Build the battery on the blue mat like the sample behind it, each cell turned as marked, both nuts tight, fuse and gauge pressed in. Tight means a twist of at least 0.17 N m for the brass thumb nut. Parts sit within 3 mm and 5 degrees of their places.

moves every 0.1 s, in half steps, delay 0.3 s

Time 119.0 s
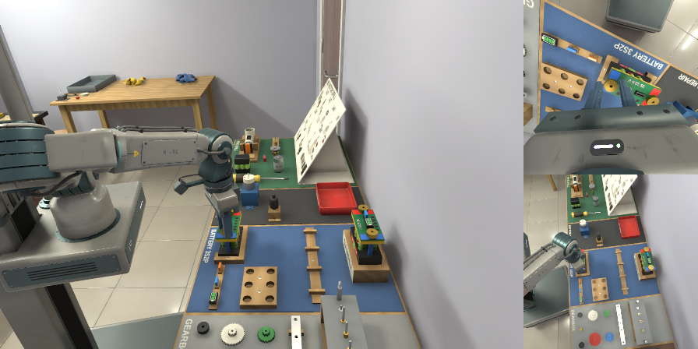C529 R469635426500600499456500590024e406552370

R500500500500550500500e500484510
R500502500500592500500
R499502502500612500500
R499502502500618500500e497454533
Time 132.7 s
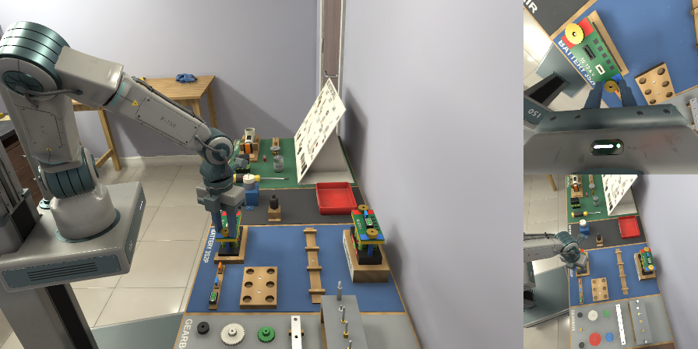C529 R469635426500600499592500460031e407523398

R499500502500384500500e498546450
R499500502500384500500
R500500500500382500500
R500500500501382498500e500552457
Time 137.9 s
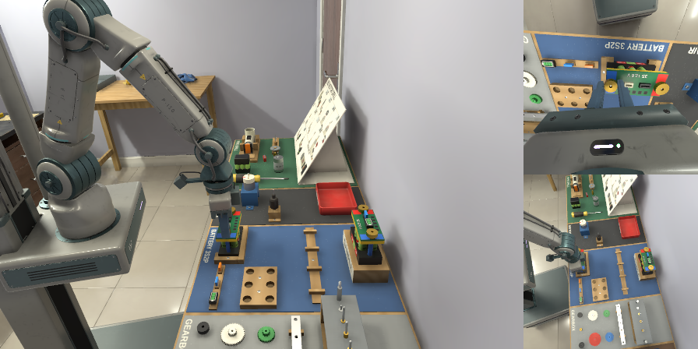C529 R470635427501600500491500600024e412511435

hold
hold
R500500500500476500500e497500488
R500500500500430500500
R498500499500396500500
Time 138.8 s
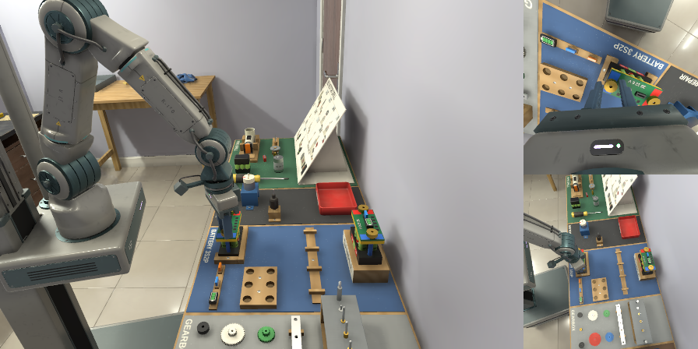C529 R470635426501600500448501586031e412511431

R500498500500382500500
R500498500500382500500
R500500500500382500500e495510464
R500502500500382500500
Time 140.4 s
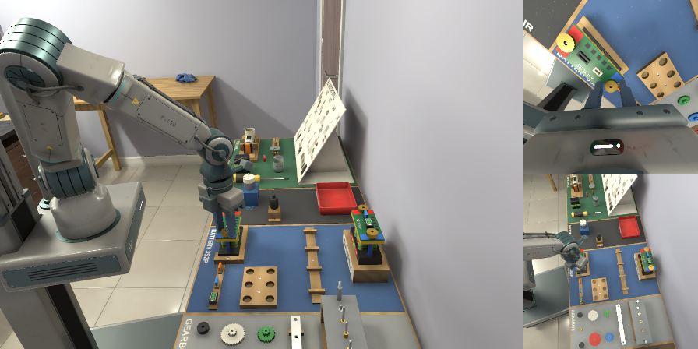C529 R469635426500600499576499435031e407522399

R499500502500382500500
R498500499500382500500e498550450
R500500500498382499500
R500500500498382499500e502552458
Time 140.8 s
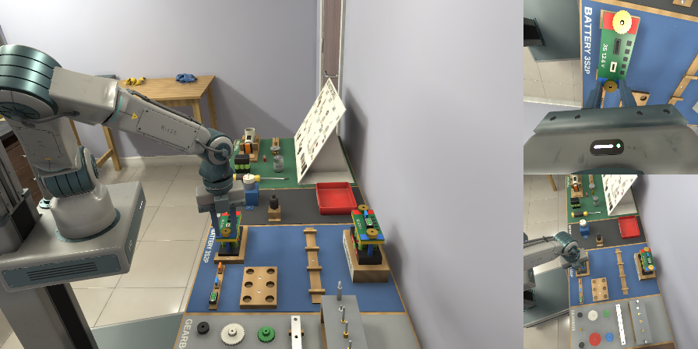C529 R469635427500600499596500529031e406531387

R500502500500382500500
R498502499500404500500
R500500500500450500500
R500500503500486500500
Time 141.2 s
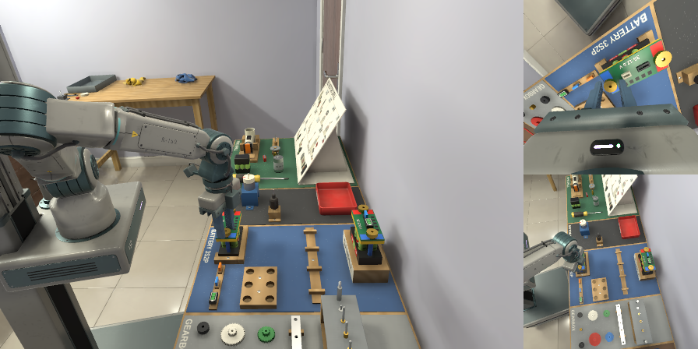C529 R469635427500600499537501593031e406542377

R500500500
hold
R500500500500500500481
hold
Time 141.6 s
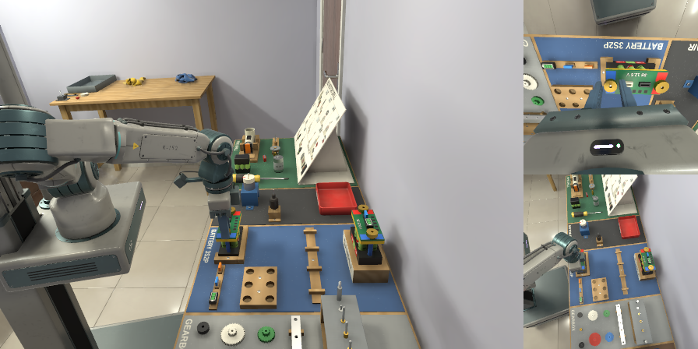C529 R469636427500600499494501600031e406547373

hold
hold
R499500502500522500500
R500500500500568500500e499476517
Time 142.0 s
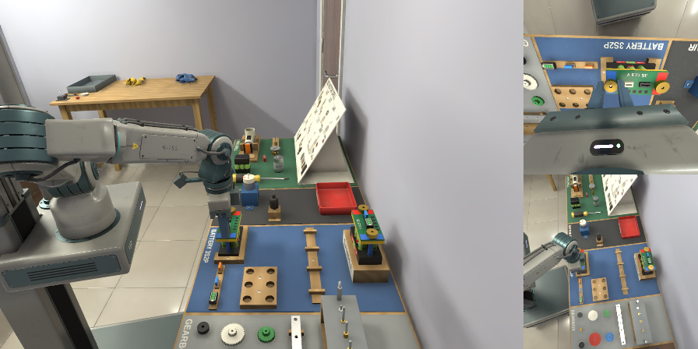C529 R469636426500600499494501600024e406547373

R500500500500602500500
R500500500500612500500
R500500500502614501500e500454540
R500500500502616501500
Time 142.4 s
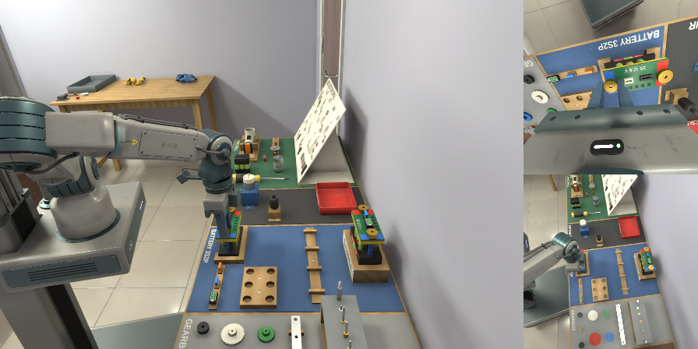C529 R469636426500600499527501596024e406544375

R500500500500616500500e502456544
R500500500500614500500
R500500500500614500500
R500500500499616502500
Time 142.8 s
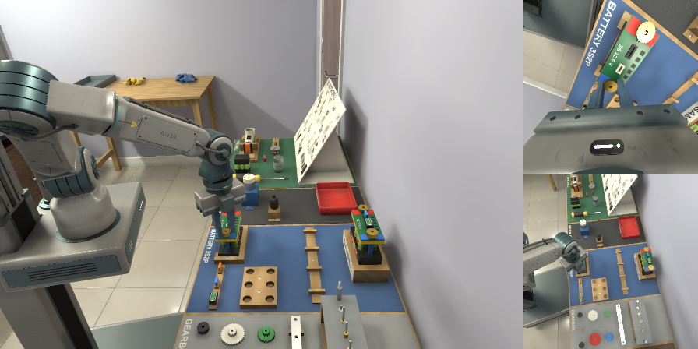C529 R469636426500600499590500543024e406534384

R500500500499616502500e507466550
R500500500500614500500
R500500500500614500500
R500500500502614501500
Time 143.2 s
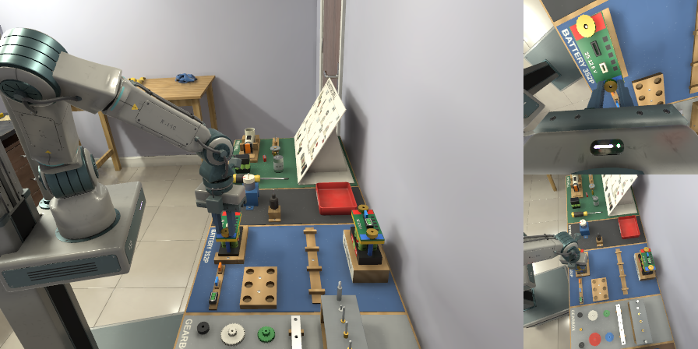C529 R469636426500600499591499459024e406525395

R500500500502614501500e504480544
R500500500500616500500
R500500500500616500500e506484538
R500500500502614501500
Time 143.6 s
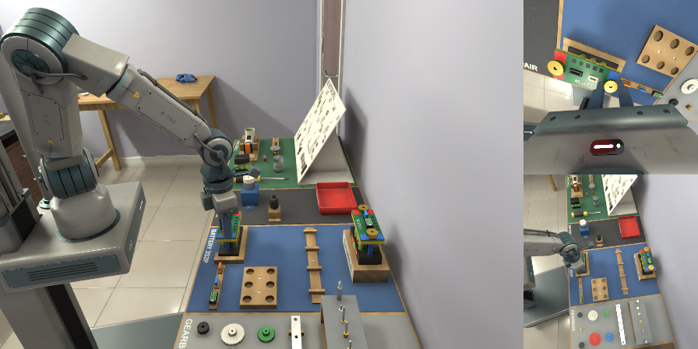C529 R469635426500600499528499404024e408518406

R498500499502614501500
R500500500500614500500
R500500500500614500500e503492532
R500500500500614500500
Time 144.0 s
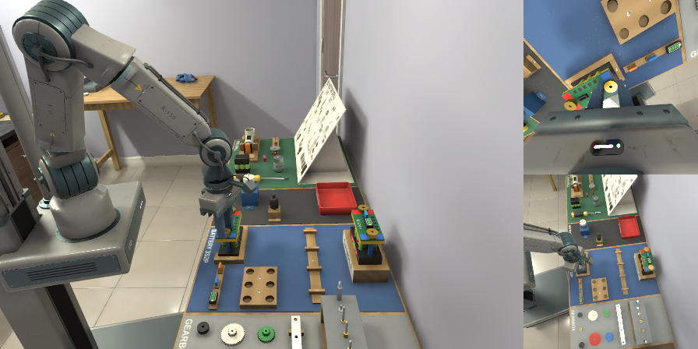C529 R469635426500600499445500416024e409515415

R500500500500614500500
R500500500500616500500e505492526
R500500500500616500500
R500500500500614500500
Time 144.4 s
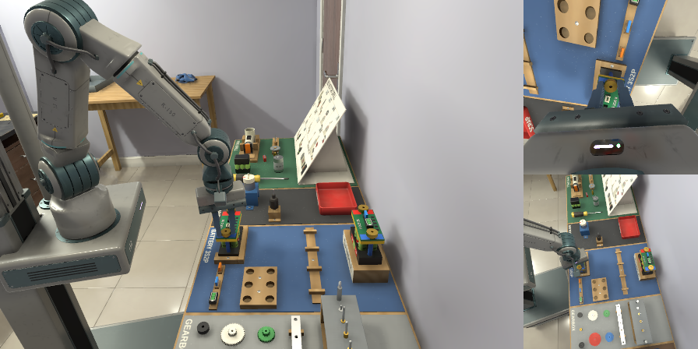C529 R470635426501600500401501487024e410513423

R499500502500614500500
R500500500500616500500e503498522
R500500500500594500500
R498500499500550500500
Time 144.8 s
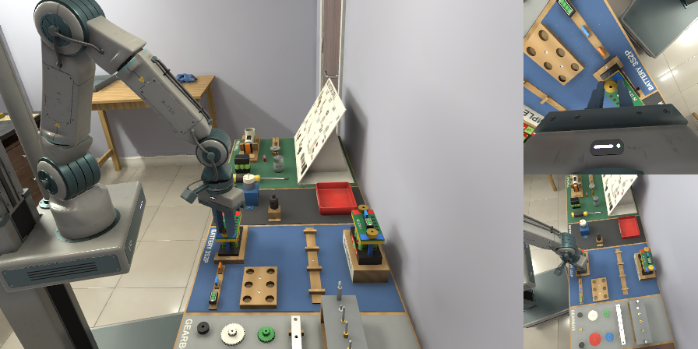C529 R470635426501600500426501567024e411511429

R500500500500516500500
hold
hold
R500500500500502500510
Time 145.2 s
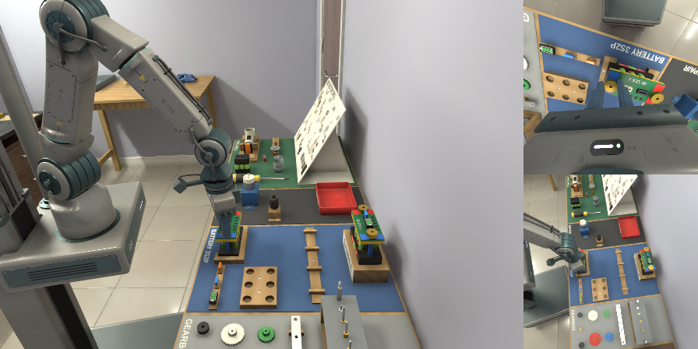C529 R470635427501600500470500595024e412511433

R500500500500500500508
hold
hold
R500494500
R500482500
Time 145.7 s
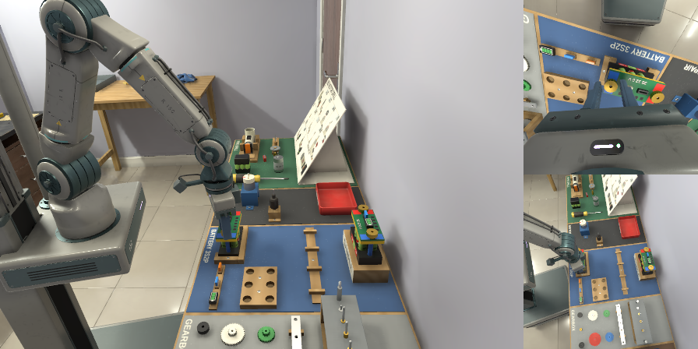C529 R470635427501600500471500596031e412511433

R498474493500492500500
R495478481500474500500
R494486465500452500489
R491492453500434500500
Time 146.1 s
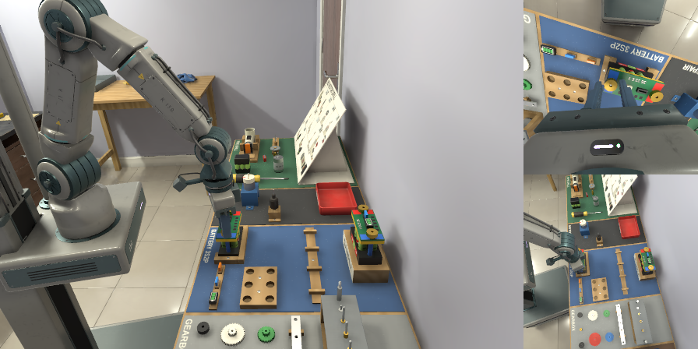C529 R470633427501600500470500596031e411510433

R489498446500424500500
R488502443500420500500
R488508443500420500500e493508457
R488518443500420500500
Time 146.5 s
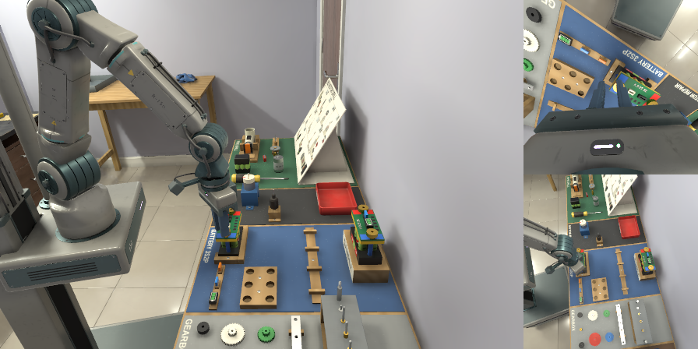C529 R468630421501600500447501585020e407509430

R489536449500428500500
R494556462500444500500
R497560478500464500500
R497546490
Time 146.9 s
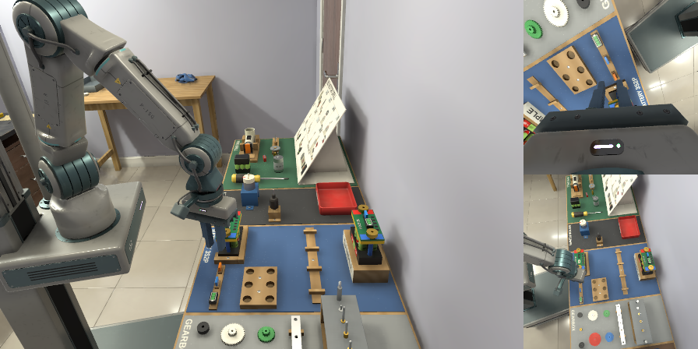C529 R465632407501600500406501534020e406511422

R497526498
R499510502
hold
R500500500
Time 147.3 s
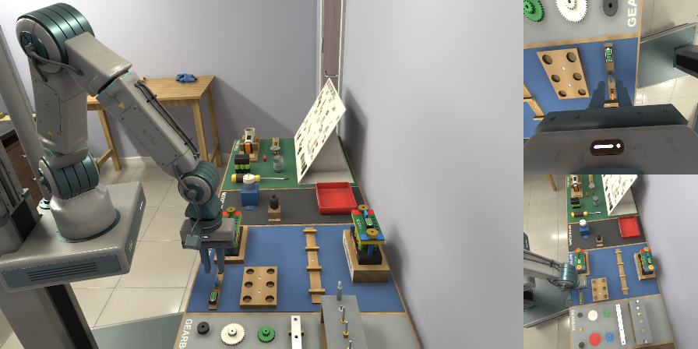C529 R464643401501600500400501505020e411516413

hold
R500504500
R500512500
R502522501
R500528500
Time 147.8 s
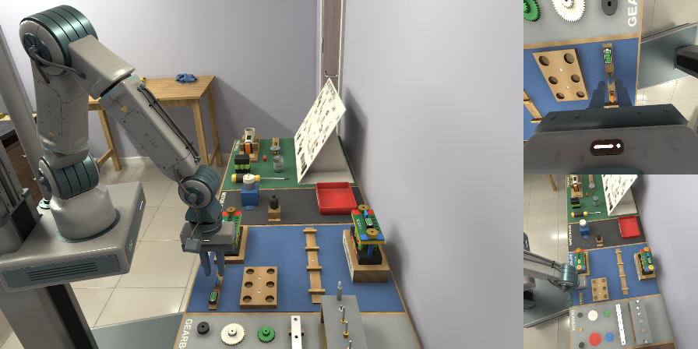C529 R464644401501600500400501506020e412517413

R500526500498500499500
R500520500
R500510500
hold
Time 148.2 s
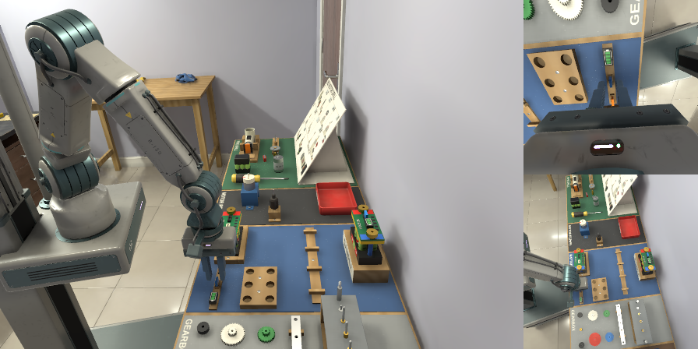C529 R464649401501600500400501506020e415519412

R500500500
R500500500500500500479
hold
hold
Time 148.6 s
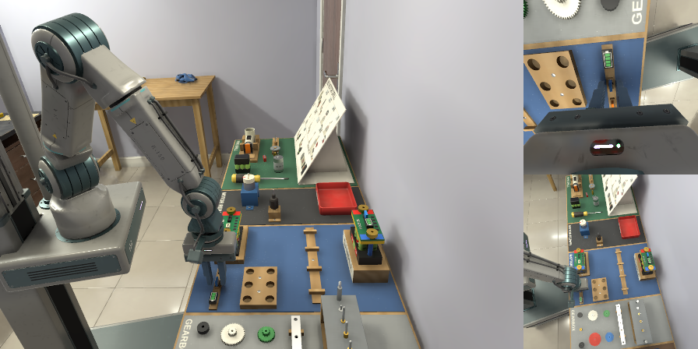C529 R465651401501600500400501506020e417520411

hold
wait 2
R500484500
R500464500e474484505
R500434503e457470517
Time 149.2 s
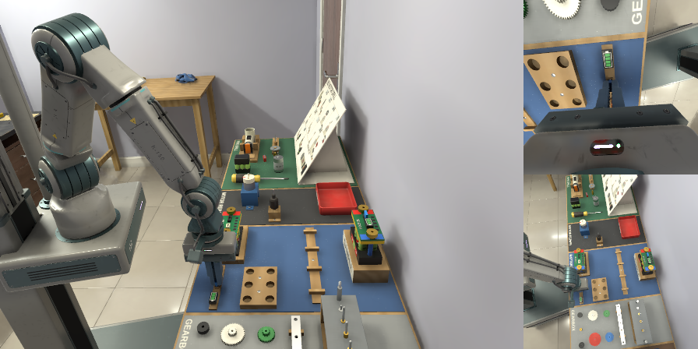C529 R465651401501600500400501506004e417520411

R501414511e447462533
R505410536
R508422562
R513450585
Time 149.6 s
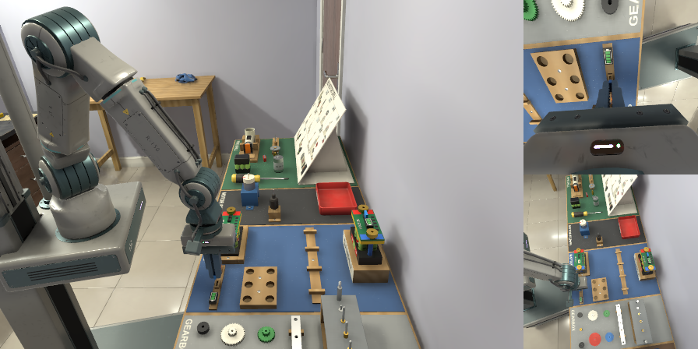C529 R464644402501600499400501506004e411516413

R515476599
R517492606
R517498606
R514500597e514502521
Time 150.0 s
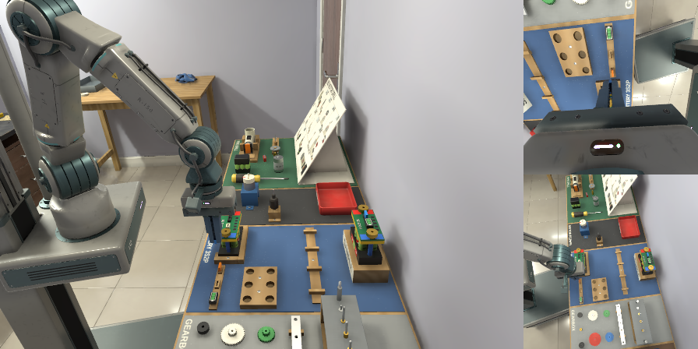C529 R466627414501600499400501506004e403509425

R512502580502502501500
R506508548
R504514521
hold
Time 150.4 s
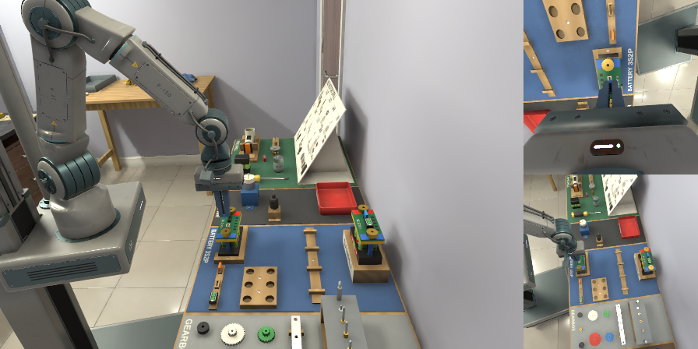C529 R469626437501600499400501506004e405508432

R500502500
hold
R500500500
R500502500
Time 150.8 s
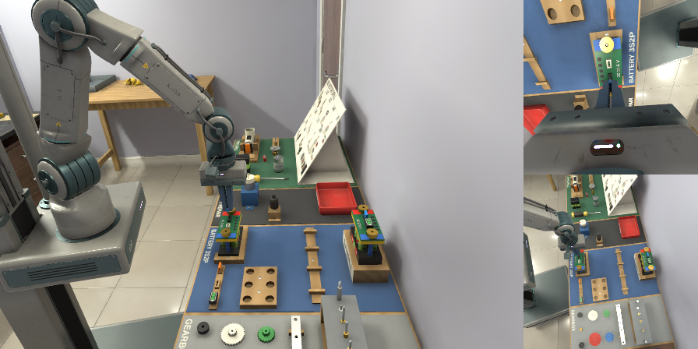C529 R470628443500600500400500506004e408509433

R500510500
R500518500
R500520500
R500516500
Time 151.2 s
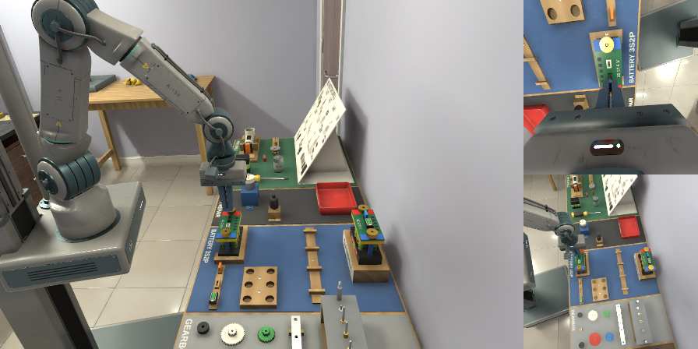C529 R470629443501600500400501506004e408509433

R498512499
R498512499
R498514499
R498518499
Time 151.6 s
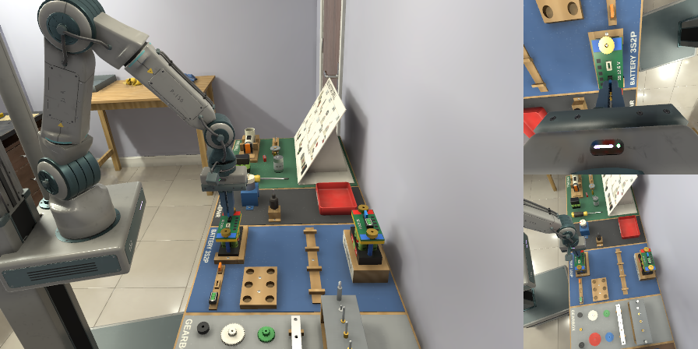C529 R470633443501600500400501506004e411511432

R500520500
R499520502
R497518500
hold
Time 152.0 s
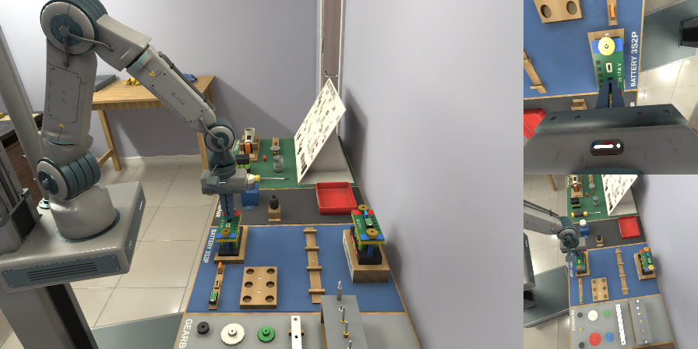C529 R471635443501600500400501507004e412511432

hold
R498514499
R498508499
R497502500
R497498500
R499496502
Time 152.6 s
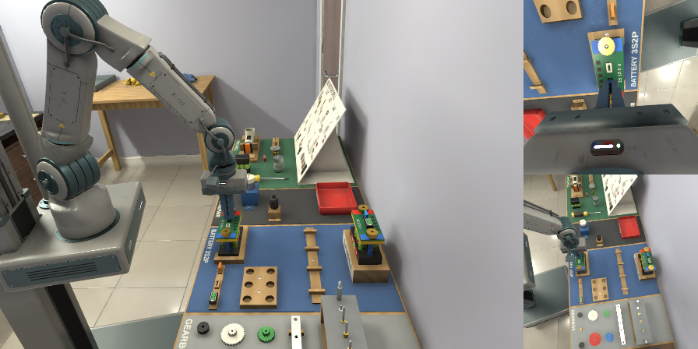C529 R471635443501600500400501507004e413512432

R500496500
hold
hold
R500496500500500500514
